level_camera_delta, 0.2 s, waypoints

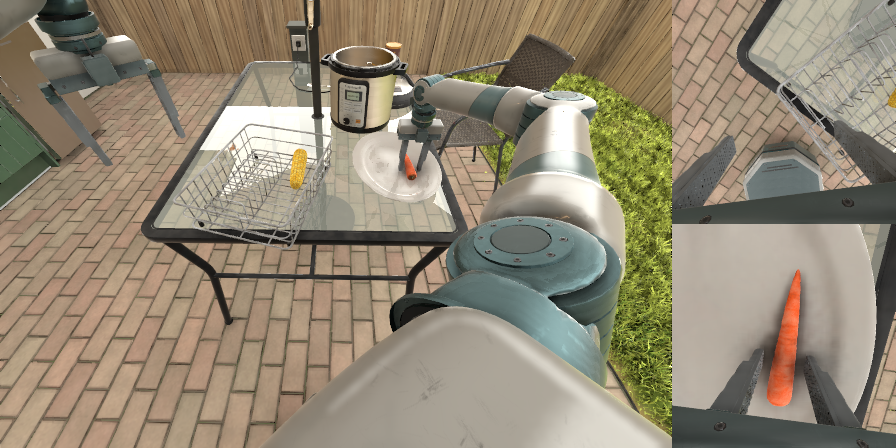R 260 568 759, 0 100 0, 100 0 -3, 53. L -379 289 460, 0 100 0, 72 0 70, 128. Camera 596, 0 76 65, 100 0 0

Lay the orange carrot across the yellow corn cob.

R500501500500500500463 L500500500500500500500
